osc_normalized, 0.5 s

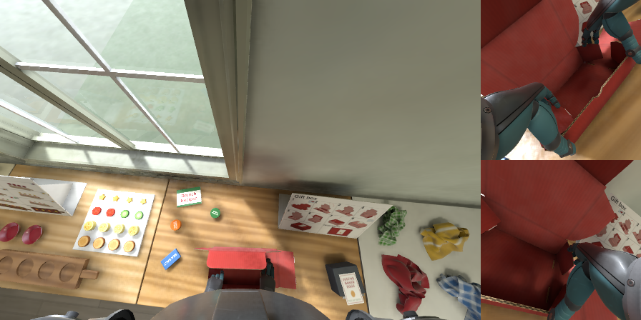R -29 -100 65, 1 1 -100, 97 -25 1, 96, tips 14 -28 114, 21 135 105, 2 131 108, -13 117 116. L -48 103 63, -5 3 -100, -94 32 5, 51, tips 15 -2 124, 15 -92 125, 6 -43 74, -10 -40 66. Base. Head 0 69. Camera 216 0 962, 36 0 -93, 0 -100 0

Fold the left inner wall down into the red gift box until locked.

[0.006, -0.004, 0.017, 0.000, 0.000, 0.000, -1.00, 0.001, -0.013, -0.011, -0.004, 0.021, -0.019, -0.001, -0.027, 0.023, 0.000, 0.024, -0.013, 0.000, 0.000, 0.000, 0.000, 0.000, 0.000, -0.06, 0.000, 0.000, 0.000, 0.000, 0.000, 0.000, 0.000, 0.000, 0.000, 0.000, 0.000, 0.000, 0.000, 0.000, 0.000, 0.000, 0.000]
